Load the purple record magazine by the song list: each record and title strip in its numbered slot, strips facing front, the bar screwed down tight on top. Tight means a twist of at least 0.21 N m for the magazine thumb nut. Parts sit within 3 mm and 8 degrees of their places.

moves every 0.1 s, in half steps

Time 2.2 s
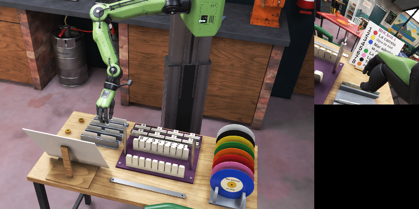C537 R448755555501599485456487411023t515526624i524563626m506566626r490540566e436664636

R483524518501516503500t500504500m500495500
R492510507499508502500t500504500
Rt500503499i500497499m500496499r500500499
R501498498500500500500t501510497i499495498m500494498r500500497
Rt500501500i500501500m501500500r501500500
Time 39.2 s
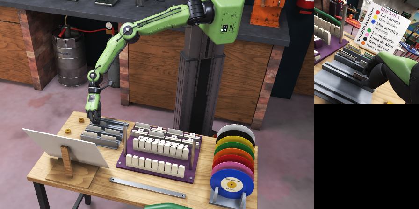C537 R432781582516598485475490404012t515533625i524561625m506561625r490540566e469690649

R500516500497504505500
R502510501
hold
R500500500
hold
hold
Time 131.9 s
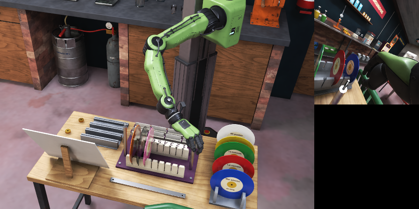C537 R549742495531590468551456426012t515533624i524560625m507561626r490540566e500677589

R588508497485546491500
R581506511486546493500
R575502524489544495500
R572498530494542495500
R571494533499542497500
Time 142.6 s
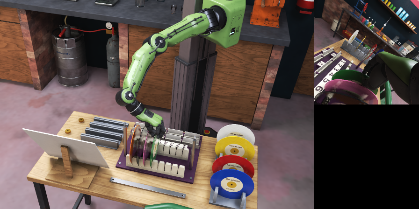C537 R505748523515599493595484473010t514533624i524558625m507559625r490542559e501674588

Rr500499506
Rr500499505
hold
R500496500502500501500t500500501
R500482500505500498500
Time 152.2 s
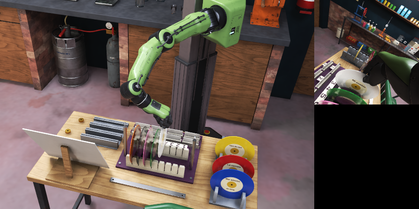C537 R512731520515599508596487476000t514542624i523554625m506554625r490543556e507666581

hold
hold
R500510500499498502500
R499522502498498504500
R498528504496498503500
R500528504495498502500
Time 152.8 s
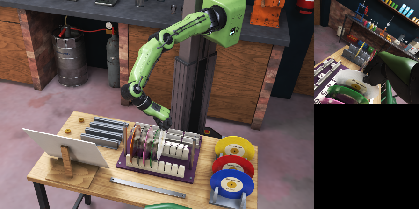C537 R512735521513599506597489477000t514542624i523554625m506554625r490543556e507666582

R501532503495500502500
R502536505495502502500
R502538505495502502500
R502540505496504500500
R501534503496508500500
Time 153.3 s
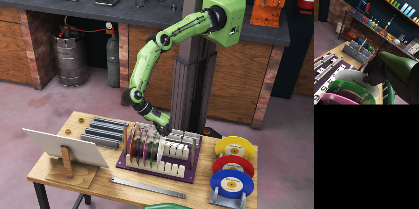C537 R512745522512599502596489476000t514542624i523554625m506554625r490543556e505670584

R500524500498510499500
R500512500500508500500
R500504500
hold
hold
Rt501508497i499496499m500495498
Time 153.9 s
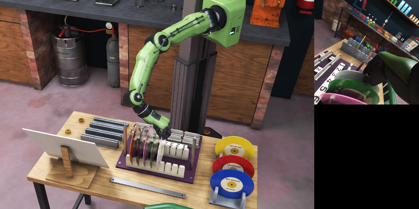C537 R512748522512599500595489471000t514542624i523554625m506555625r490543556e503670585

Rt499500500i500499500m500499500
Rt500498500i500502500m500501500
Rt500498500i500503500m500503500
Rt500497500i500504500m500504500
Rt501493500i500506500m500506500r500499502
Rt501494500i500503500m500504500r500499505
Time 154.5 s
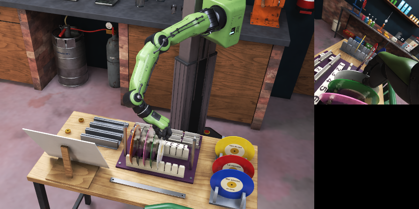C537 R512748522512599500595489471009t514536624i523559625m506560625r490543557e503670585

Ri501502500m500502500r500499505
Rr500499505
Rt501499500r500499505
Rm501500500r500499504
Rr500499503
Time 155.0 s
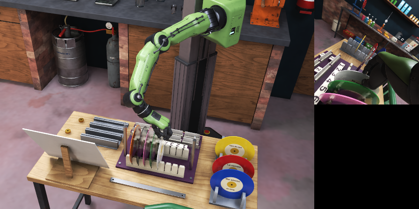C537 R512748522512599500595489471012t515534624i524560625m506561625r490541565e503670585

R500490500503500499500r500499502
R498474499508500497500
R507464490507504494500
R523464475503510493500
R540472457496520489500
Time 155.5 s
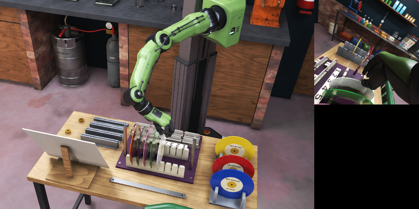C537 R514742519515599504593487467012t515533624i524560625m507561625r490540566e505669584

R554488441487530485500
R563502432480538482500
R568512430477542483500
R571518434475544484500
R571518438475544484500
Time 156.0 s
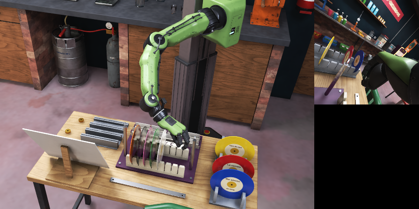C537 R533742500527593477571464439012t515533624i524560625m507561625r490540566e501673587

R569518446474546485500
R568516455475548488500
R568510463476548489500
R569504471477550492500
R570500473481552493500
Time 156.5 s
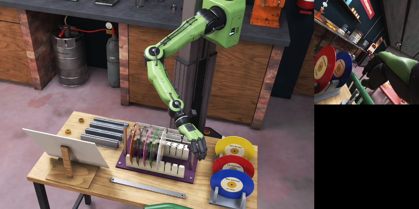C537 R551744488519583448535444425012t515533624i524560625m507561625r490540566e501692593

R572494474488552492500
R576490470498552495500
R580484462511552496500
R579476458524546496500
R574470460535538496500
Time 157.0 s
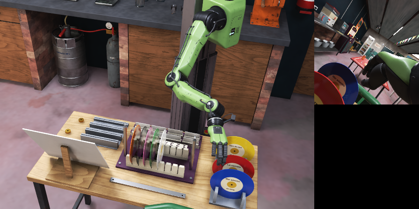C537 R570741479498587451495451413012t515533624i524560625m507561625r490540566e529722589

R563470465540530495500
R551474471541522493500
R539482478537516491500
R529490485533512491500
R518504491523508493500
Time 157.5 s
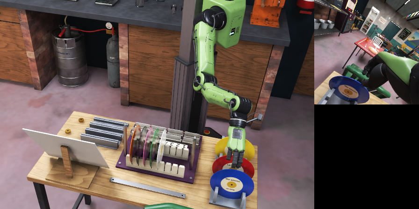C537 R582737474499599485477485404012t515533624i524560625m507561625r490540566e560713573

R508522497
R500526500
R497516501
hold
hold
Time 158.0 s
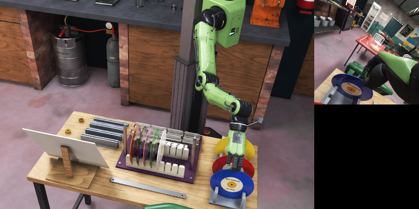C537 R582741474500599487476487404012t515533624i524560625m507561625r490540566e562712572

hold
R500506500
R500516500498500499500
R500524500
R500526500501500498500
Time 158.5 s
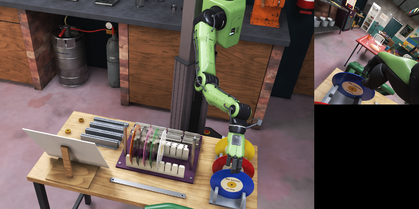C537 R582745474500599486476487404012t515533624i524560625m507561625r490540566e562713573

R502522501
R502516501
R499508502
hold
hold
hold
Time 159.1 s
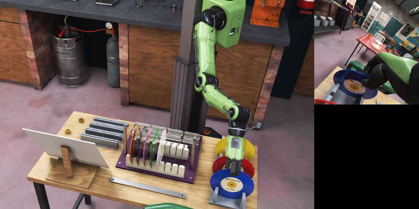C537 R582748474501599487476487404012t515533624i524560625m507561625r490540566e562714573

Rt500504500i500496500m500496500
Rt500505500m500495500
R500500500i500495500m500495500
Rt500504500i500495500m500494500
Rt500504500i500495500m500495500
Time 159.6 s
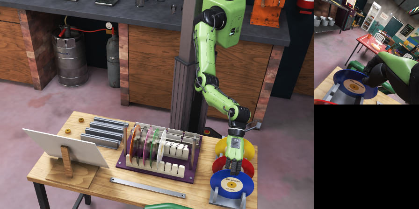C537 R582748474501599487476487404001t515538624i524554626m507554626r490540566e562714573

Rt500504500i500495500m500495500
Rt500503499i499499499m499498499
R500500500t501509496i498496498m499496497r500500498
Rt502516494i498494497m499494496r500500497
Rt502517493i498493497m499493496
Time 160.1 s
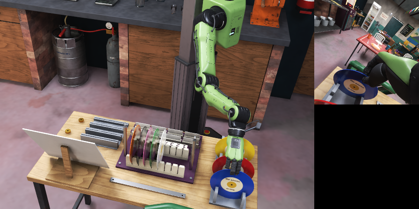C537 R582748474501599487476487404000t515540624i524553625m506553625r490540564e562714573

R500496500i498492497m499492496r500500497
R502480501r500500497
R502462501m500492496
R500444500501500503500t502515494r500500497
R499434502499500502500
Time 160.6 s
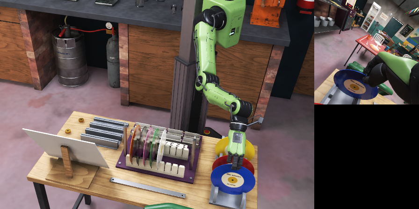C537 R582739474500599487476487404000t515540624i523552625m506552625r490540560e562712572

R494434504489496504500r500501497
R483446508477494507500
R470464512469490510500
R459482516464486512500t501515494r500501498
R450500521461482513500
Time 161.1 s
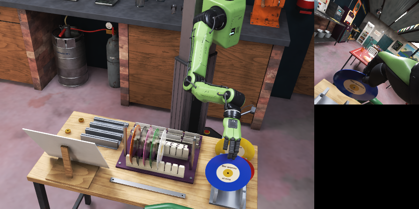C537 R575728476494592461486461409000t515540624i523553625m506552625r490542557e549717577

R443512522463480513500
R436520523468474512500
R429522524473468511500
R425522522480462510500
R425518518490460511500
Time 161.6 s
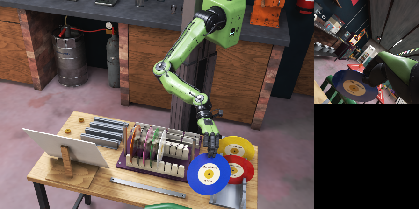C537 R556732481499578438516439423000t515540624i523553625m506552625r490542556e513710590

R430514513501458512500
R436508510510458511500
R441502508516460512500
R443496509518462513500
R444490511520462514500
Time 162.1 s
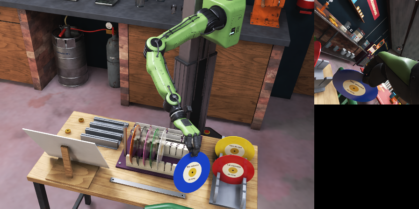C537 R539734483512585449551451429000t515541624i523553625m506552625r490542556e501680589

R446486517523462513500
R448484522524464514500
R449480529524464514500
R453476540524464511500
R457476548524464509500
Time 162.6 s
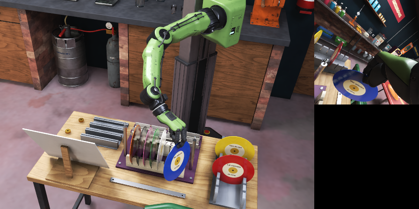C537 R526729492515595473578472443000t515541624i523553625m506552625r490542556e505665583

R467478557525464507500
R474480565527464504500
R482486571526464501500
R487492571524464500500
R491500566522468499500
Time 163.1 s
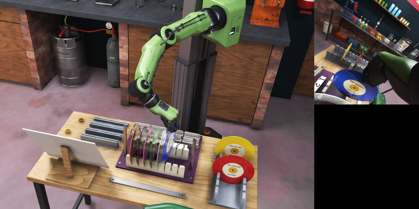C537 R520726509516599498592485465000t515541624i523553625m506552625r490542556e509662580

R495510557518474500500
R497524539511484501500
R500532518502494501500
R501522507
hold
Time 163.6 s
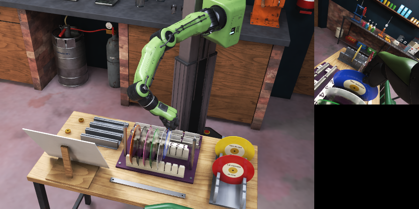C537 R519731517515599508596487475000t515541624i523553625m506552625r490542556e509664580

hold
hold
R500510504495498496500
R500520509493498492500
R501526507494498495500
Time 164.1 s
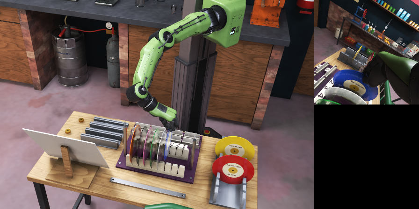C537 R519734518518598505596483477000t515541624i523553625m506552625r490542556e507665581

R500526504494500499500
R503530504496500500500
R502534505495500502500
R502538505493502501500
R502540505492504503500
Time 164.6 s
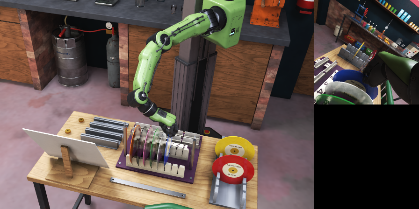C537 R519742519518598500596483477000t515541624i523553625m506552625r490542556e505669583

R500536504495508502500
R501526503500512500500
R500514500
R501504498500502500500
hold
hold
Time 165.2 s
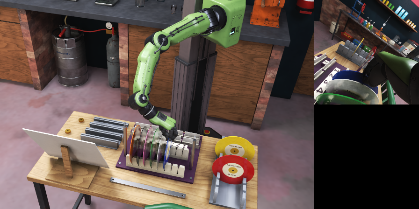C537 R519748520517599497594483472000t515540624i523552625m506553625r490543556e503670585

Rt501511496i499494498m499494497r500501500
Rt500504499i500498499m500498499
Rt500499500i500501500m500501500r500499500
Rt500498500i500502500m500502500r500499500
Rt500497500i500503500m500503500
Rt500496500i500504500m500504500
Rt500495500i500506500m500506500r500499504
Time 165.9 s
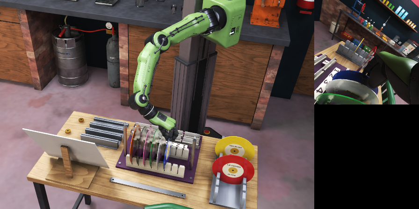C537 R519748520517599497594483472006t514536624i524556625m506557625r490542556e503670585

Rt501497500r500499506
Rr500500507
Rr500499506
Rt500499500
Rr500499503
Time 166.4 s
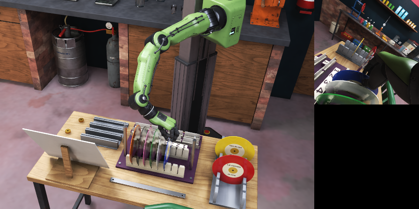C537 R520748520517599497594483472011t515534624i524560625m506561625r490540565e503670585

R500496500t500499501
R499482497505500498500
R502466496511502496500
R518460486510506494500
R535464472506514492500
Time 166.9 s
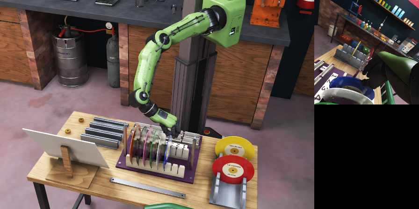C537 R521742518519598502593482469012t515533625i524560625m506561625r490540566e505668584

R559476455501526487500
R579488444496536485500
R592500440491542482500
R600506443486546482500
R599510454483548483500
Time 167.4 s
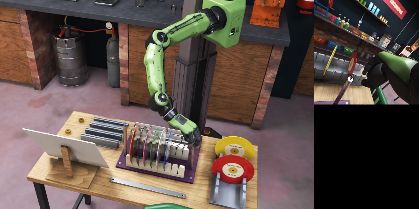C537 R545739503532594487572467439012t515533625i524560625m506561625r490540566e504669585

R592512468483550485500
R585514485484548488500
R580514500485546491500
R573510514485546491500
R567506527486546491500
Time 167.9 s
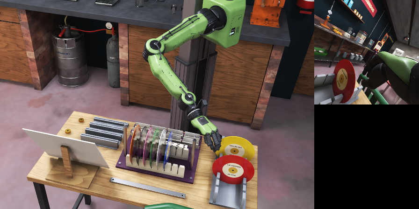C537 R567742501529587460536451420012t515533625i524560625m506561625r490540566e500683591

R560500537492546494500
R557496542495546497500
R557492542503544499500
R557488542511542501500
R556484540522540501500
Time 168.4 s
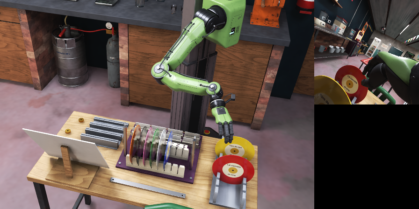C537 R580740511514587452503452413012t515533625i524560625m506561625r490540566e511717599

R555480539532536502500
R549482536539530503500
R540486532539524503500
R530492525537518502500
R523500517530514501500
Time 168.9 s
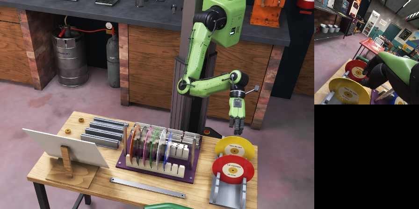C537 R593736522503598483479484404012t515533625i524560625m506561625r490540566e544733593

R514516509520506500500
R504528502508500502500
R498522499
hold
hold
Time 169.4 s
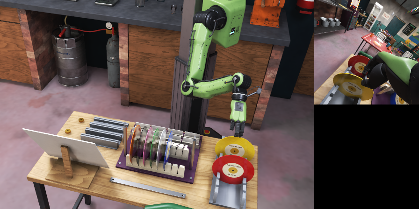C537 R594741522503599489478490403012t515533625i524560625m506561625r490540566e549734593

hold
R501508498502500501500
R499518497
R499524497502498501500
R501526498502498501500
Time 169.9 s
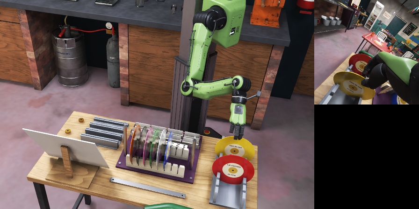C537 R594745522502600490479491403012t515533625i524560625m506561625r490540566e549734594

R501522498502498501500
R500518500
hold
R502502501
R502500501500500500500
hold
